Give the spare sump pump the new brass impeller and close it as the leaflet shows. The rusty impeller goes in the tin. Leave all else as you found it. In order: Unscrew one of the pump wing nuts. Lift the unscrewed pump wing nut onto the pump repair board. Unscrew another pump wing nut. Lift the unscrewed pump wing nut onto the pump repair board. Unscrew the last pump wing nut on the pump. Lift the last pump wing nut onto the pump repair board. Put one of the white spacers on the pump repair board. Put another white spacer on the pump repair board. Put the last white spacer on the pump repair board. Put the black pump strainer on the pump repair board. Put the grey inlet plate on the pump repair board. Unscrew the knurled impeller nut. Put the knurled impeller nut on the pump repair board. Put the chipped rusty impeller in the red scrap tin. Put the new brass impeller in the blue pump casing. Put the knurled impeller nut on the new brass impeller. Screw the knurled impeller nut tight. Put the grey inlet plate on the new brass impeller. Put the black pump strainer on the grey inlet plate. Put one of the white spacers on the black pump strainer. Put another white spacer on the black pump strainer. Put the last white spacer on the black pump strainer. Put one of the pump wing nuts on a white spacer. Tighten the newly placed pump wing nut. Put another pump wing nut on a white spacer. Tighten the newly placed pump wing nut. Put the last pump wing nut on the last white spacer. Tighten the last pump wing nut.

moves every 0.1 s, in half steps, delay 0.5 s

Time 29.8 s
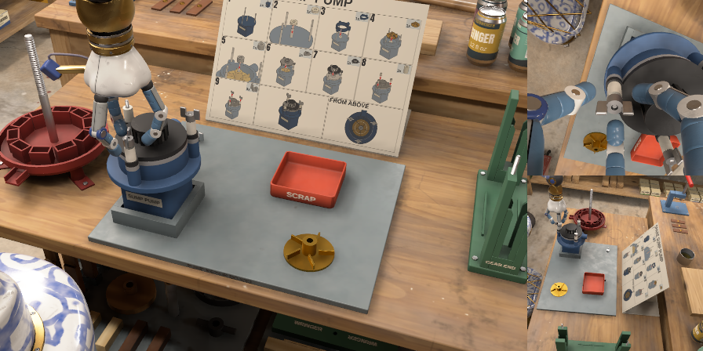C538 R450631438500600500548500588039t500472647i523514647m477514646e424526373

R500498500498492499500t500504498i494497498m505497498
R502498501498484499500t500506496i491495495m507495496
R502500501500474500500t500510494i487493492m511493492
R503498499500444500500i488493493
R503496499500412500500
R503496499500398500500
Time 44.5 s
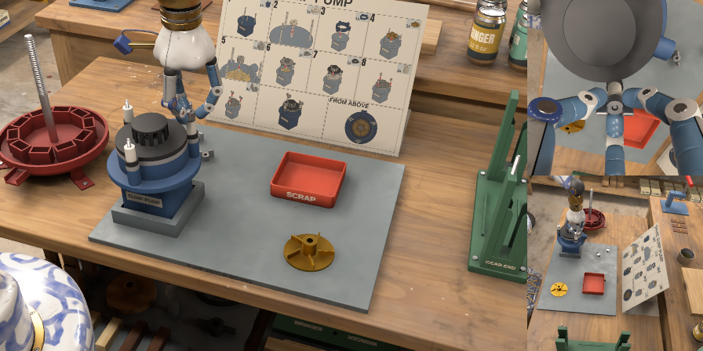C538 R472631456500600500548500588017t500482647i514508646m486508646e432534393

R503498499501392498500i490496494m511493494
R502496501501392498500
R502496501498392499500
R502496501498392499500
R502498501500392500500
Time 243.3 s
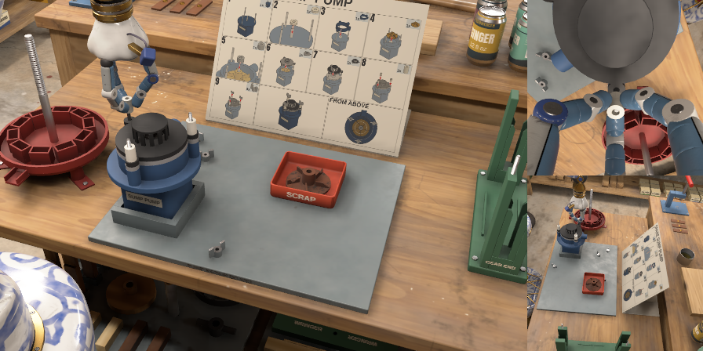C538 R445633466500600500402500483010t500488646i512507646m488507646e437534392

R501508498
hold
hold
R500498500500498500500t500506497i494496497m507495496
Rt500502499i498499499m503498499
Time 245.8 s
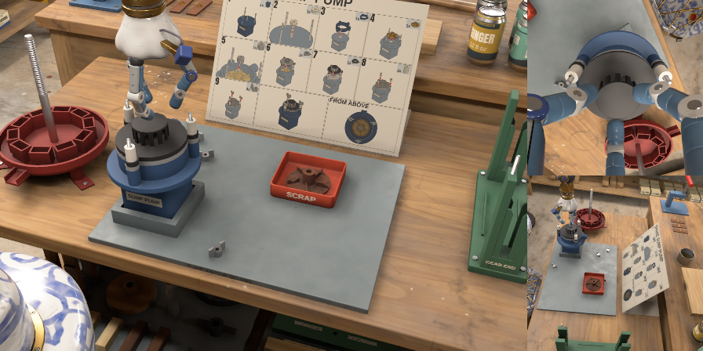C538 R462623447500600501402500482037t500473646i523513646m477514647e433528377

R516604483
R505608496
R502608501
R499604502
R499584502
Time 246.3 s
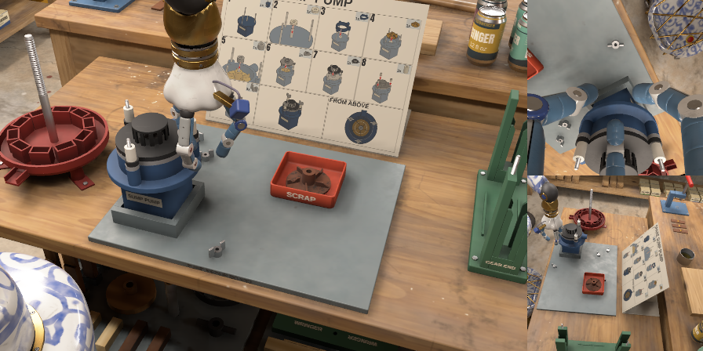C538 R480633427499600501402500481038t500473646i523513646m477514647e436528373

R499558502
R497528501
R499508502
hold
hold
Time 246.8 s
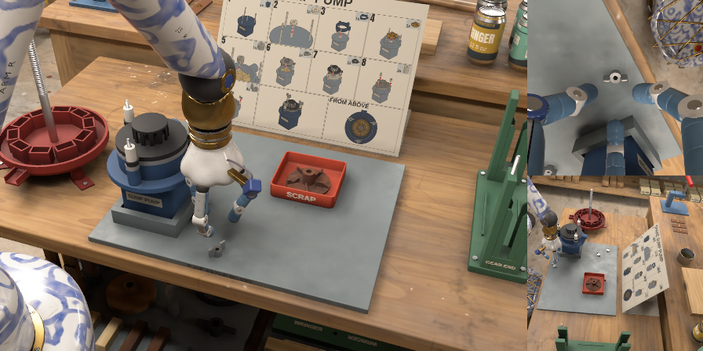C538 R482663425499600500402499481038t500473646i523514646m477514647e452536383

R500500500500498500500
R498502499500496500500
R500506500500494500500
R500508500
R500508500
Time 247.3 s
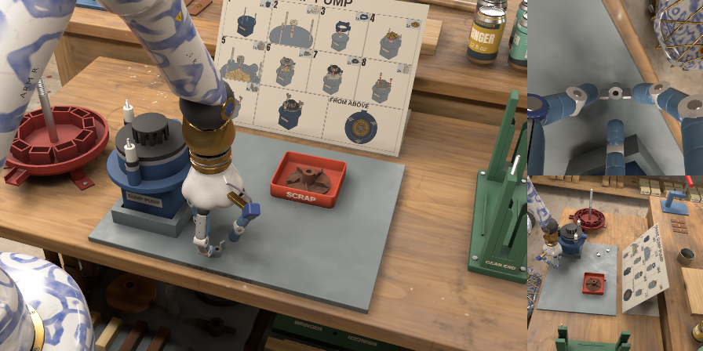C538 R482671425500600500402500481038t500473646i523514646m477514647e456540387

R500508500
R500508500
R500510500
R500510500
R500510500
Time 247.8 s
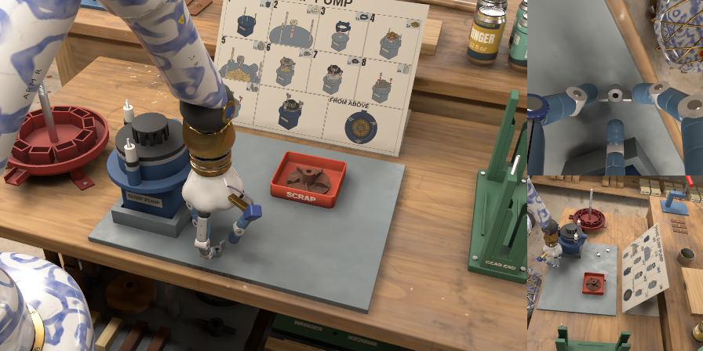C538 R482672425500600500402500478038t500473646i523514646m477514647e457540388

R500508500
R500508500
R500508500
R500506500
hold
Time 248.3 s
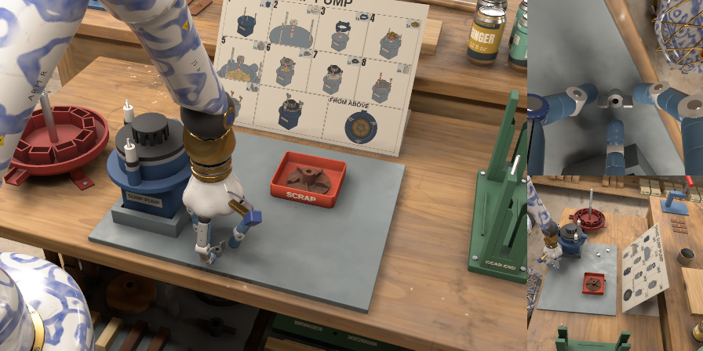C538 R482675425500600500402500478038t500473646i523514646m477514647e458542389

hold
hold
Rt500505500i496497500m505497500
Rt500511500i491494500m510494500
Rt500512500i490494500m510494500
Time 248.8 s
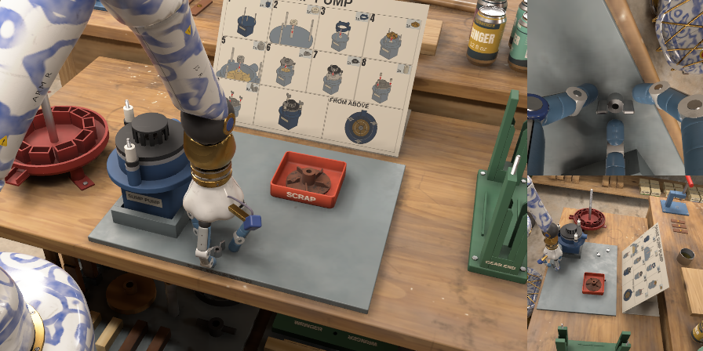C538 R482677425500600500402500478038t500473646i523514646m477514647e459543390

Rt500501500i497499499m503498499
Rt500505498i492496497m508495497
Rt500509496i488493494m512493494
Rt500512495i486492493m514492492
hold
R500490500i489496495m514492493
R500474500
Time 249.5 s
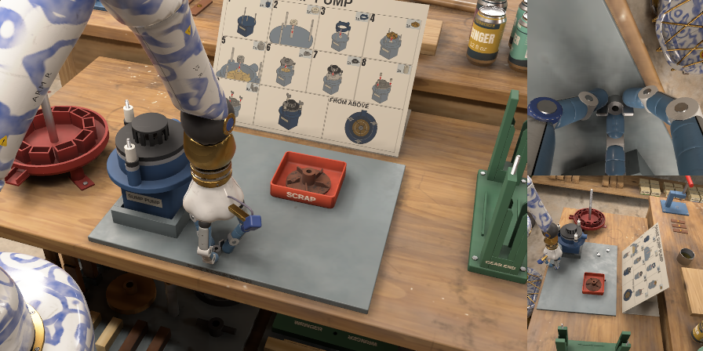C538 R482677425500600500402500478018t500482646i515509646m486509646e459543390

R500450500
R498422499
R498404499
R498396499
R500396500
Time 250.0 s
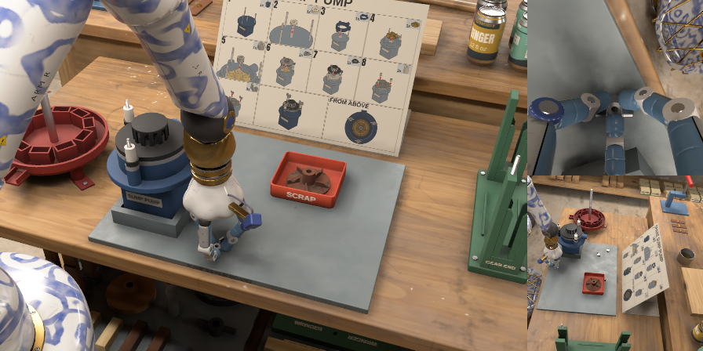C538 R482675425500600500402500478011t500487645i512505645m488507646e459543390

R499396502
R496398512i488497494m514492492
R491402529
R483420552
R476444575
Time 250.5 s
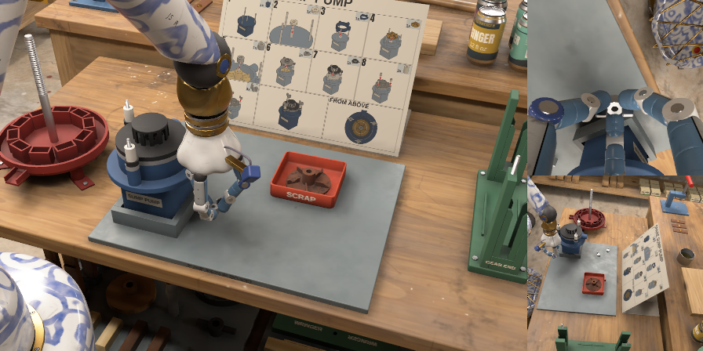C538 R482651425501600501402501478011t500487645i512505645m488507646e448533379

R472468591
R470488599
R472498587
R480500564
R486500538
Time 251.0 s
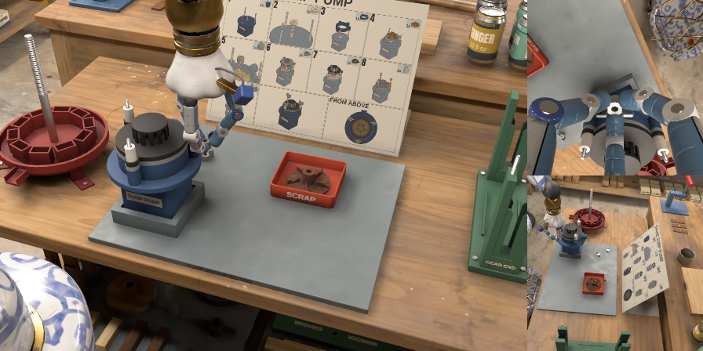C538 R479626433500600500402501478011t500487645i511506645m487507646e436528373

R493500517
Rt500507497i488498494
hold
hold
R503502499
